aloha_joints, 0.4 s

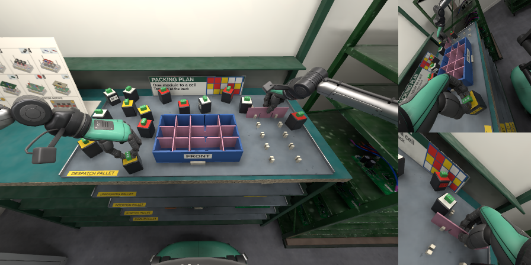R joints 76 60 -78 93 54 -53 42, 610 -296 57, 6 -2 -100, 100 0 6, 2, tips 15 38 125, 24 54 126, 6 54 126, -10 41 66, -22 39 59. L joints 87 85 -91 128 101 -50 -31, 375 207 83, 0 1 -100, -40 92 1, 11, tips 15 -33 124, 24 -60 125, 7 -59 125, -10 -41 66, -21 -39 59. Torso joints 270. Base. Head -1 43. Camera 125 -1 461, 66 -1 -75, -1 -100 0
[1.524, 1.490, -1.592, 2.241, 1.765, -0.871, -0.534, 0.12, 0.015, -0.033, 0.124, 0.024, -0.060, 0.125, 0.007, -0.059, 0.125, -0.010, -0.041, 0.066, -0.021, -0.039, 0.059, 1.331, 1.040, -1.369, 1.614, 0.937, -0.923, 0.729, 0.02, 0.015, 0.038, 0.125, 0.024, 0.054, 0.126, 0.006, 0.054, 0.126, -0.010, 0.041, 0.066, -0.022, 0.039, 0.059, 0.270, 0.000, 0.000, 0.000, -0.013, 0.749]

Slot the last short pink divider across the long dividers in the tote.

[1.541, 1.497, -1.567, 2.248, 1.786, -0.901, -0.526, 0.00, 0.018, -0.056, 0.115, 0.022, -0.049, 0.121, 0.006, -0.048, 0.120, -0.010, -0.040, 0.060, -0.020, -0.039, 0.055, 1.338, 1.045, -1.364, 1.623, 0.944, -0.933, 0.726, 0.00, 0.017, 0.056, 0.117, 0.021, 0.046, 0.122, 0.005, 0.046, 0.121, -0.010, 0.041, 0.063, -0.021, 0.039, 0.056, 0.270, 0.000, 0.000, 0.000, -0.013, 0.748]
